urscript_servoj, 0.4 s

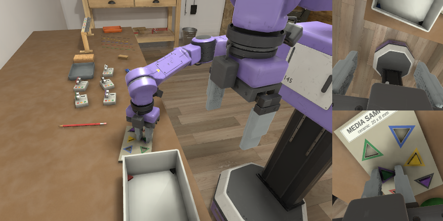R joints 84 12 96 48 47 109 132, 648 -107 26, 0 0 -100, 75 -66 0, 24. L joints 147 11 32 67 9 -107 57, 562 168 300, 0 0 -100, 0 -100 0, 94. Torso joints 650. Camera 763 374 520, -29 -74 -61, -94 35 2
servoj([1.4682, 0.2080, 1.6816, 0.8330, 0.8208, 1.9070, 2.2958]) # right
rq_move(190) # right
servoj([2.5575, 0.2006, 0.5526, 1.1660, 0.1496, -1.8696, 1.0008]) # left
rq_move(0) # left
set_torso([0.650])

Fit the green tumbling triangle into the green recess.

servoj([1.4680, 0.2061, 1.6815, 0.8300, 0.8209, 1.9065, 2.2949]) # right
rq_move(230) # right
